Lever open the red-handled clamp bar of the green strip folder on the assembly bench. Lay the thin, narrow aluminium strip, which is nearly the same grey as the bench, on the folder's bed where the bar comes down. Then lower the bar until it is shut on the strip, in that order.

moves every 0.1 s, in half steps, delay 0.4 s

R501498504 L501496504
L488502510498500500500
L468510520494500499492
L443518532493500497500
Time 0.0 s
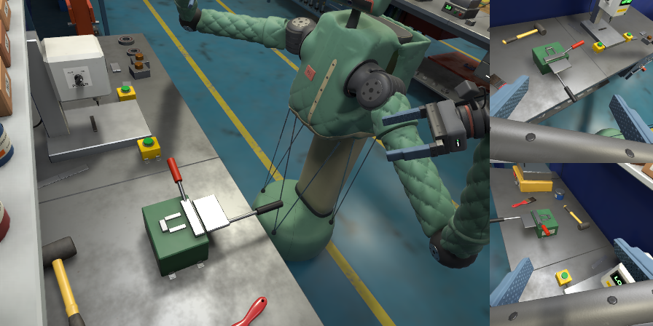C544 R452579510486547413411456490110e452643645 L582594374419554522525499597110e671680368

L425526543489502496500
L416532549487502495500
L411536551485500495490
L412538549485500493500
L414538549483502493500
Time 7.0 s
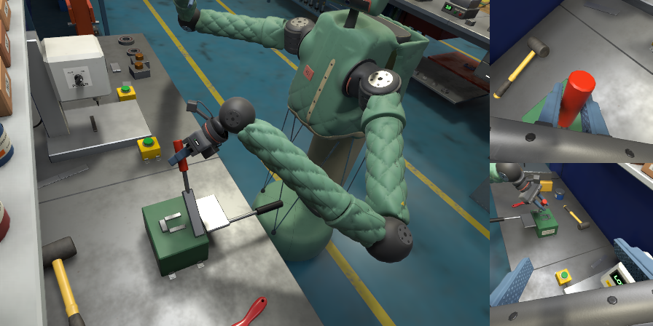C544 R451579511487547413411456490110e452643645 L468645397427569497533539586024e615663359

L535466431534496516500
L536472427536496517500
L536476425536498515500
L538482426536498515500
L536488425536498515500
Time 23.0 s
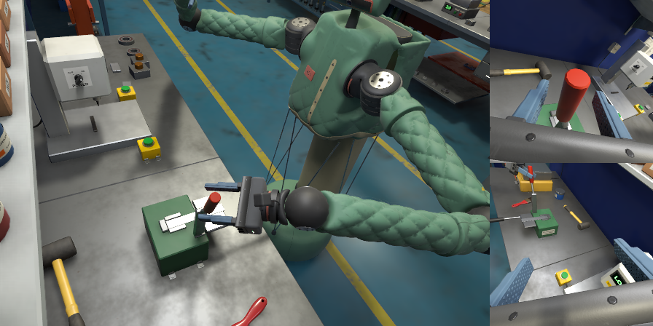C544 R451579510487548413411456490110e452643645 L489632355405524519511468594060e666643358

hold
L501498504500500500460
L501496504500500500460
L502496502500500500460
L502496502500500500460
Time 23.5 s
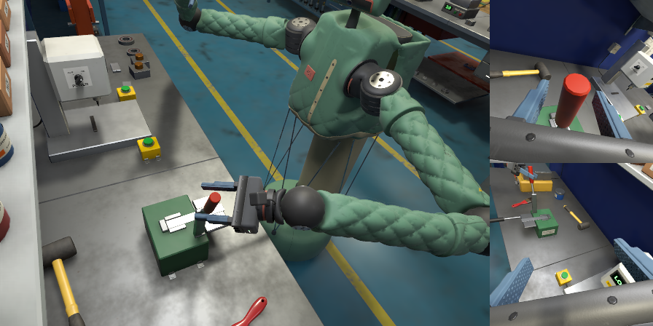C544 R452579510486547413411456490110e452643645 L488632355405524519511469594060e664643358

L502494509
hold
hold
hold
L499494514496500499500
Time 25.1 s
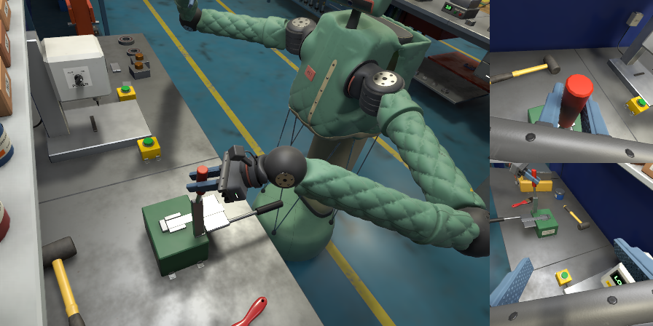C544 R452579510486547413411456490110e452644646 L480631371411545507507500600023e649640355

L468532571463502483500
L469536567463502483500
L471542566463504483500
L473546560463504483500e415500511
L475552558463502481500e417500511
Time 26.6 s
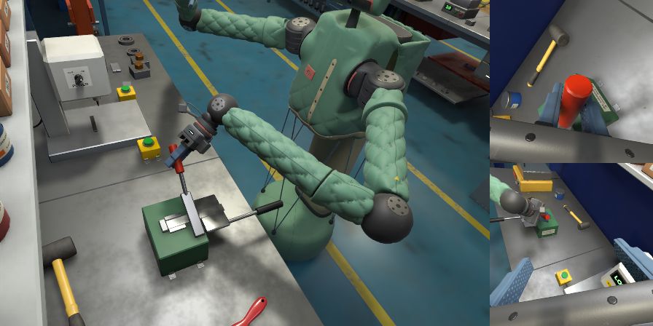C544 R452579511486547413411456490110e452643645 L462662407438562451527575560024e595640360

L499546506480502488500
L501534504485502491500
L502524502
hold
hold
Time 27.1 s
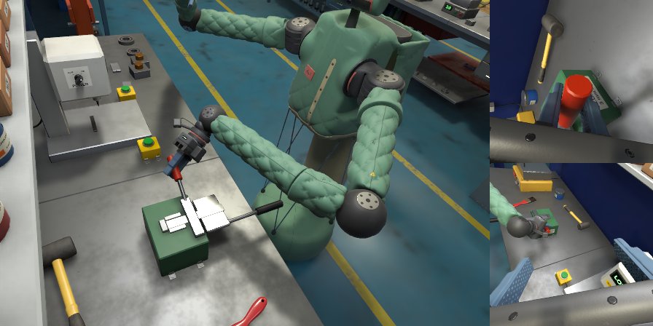C544 R451579511487547413411456490110e452643645 L460675411446555437536583541024e586642364

R500498498 L502510502503502496500e496498501
L502500502508502499538
L502496500506502501500
hold
hold
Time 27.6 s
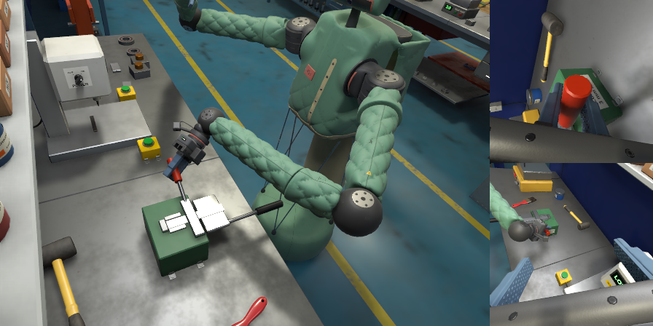C544 R452579511487547413411456490110e452643645 L460676411447553434538585537024e584642364

L502494500
hold
hold
hold
L506496501
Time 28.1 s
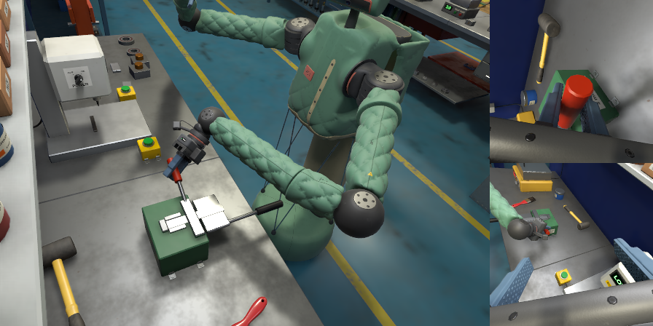C544 R451579511487547413410456490110e452643645 L460676411446556437538583541044e585641364

L514486511
L522472522500500500506
L532456534
L539444542500500500525
L539432542
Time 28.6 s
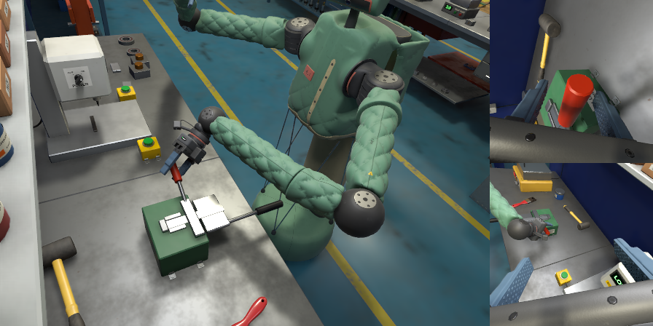C544 R451579511487547413411456490110e452643645 L461675412446555437538583540062e586641364

L533426539502498500515e485464503
Re496510487 L529426532e487438506
L524432525500500500508e491434504
L519442518e493436507
L516460513e495444507
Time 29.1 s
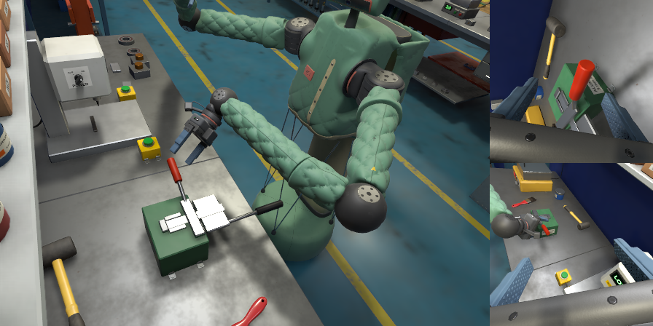C544 R451579511487547413411456490110e452643645 L469660422446556437538583541102e584634364

L509478506e497468504
Le495492503
hold
L502498498
hold
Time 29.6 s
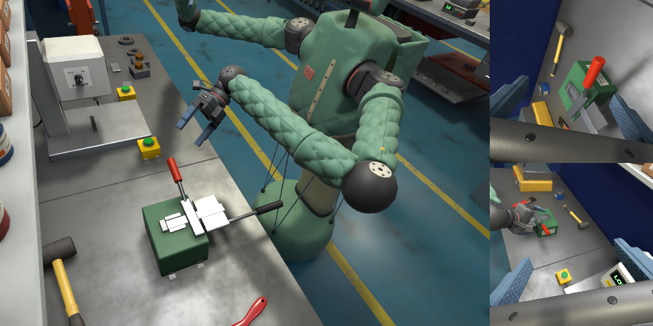C544 R451579511487547413411456490110e452643645 L473647427446555437538583541110e584619365

hold
L506498499
L507498497
hold
hold
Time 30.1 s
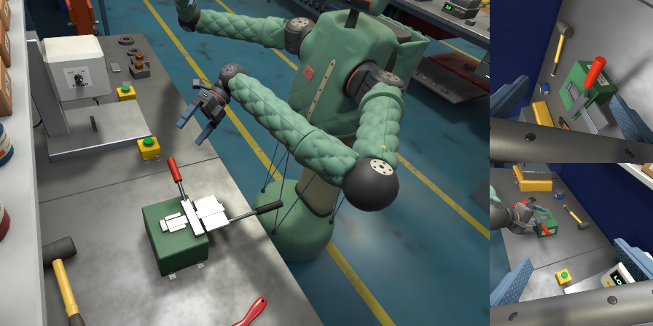C544 R451579511487547413411456490110e452643645 L473647427446556437538583541110e584617365

hold
hold
hold
hold
hold
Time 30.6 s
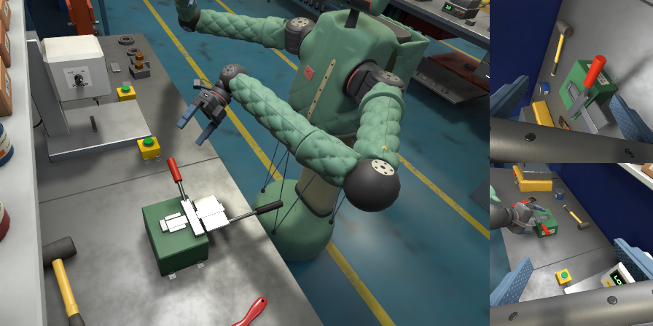C544 R451579511487547413411456490110e452643645 L474647427446556437538583541110e584617365

hold
hold
hold
hold
hold
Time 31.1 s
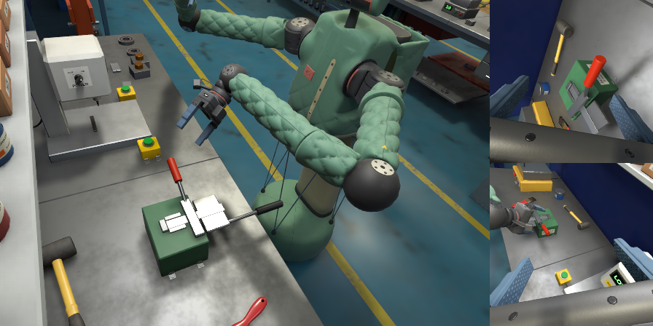C544 R451579511487547413411456490110e452643645 L474647427446556437538583541110e584617365

done
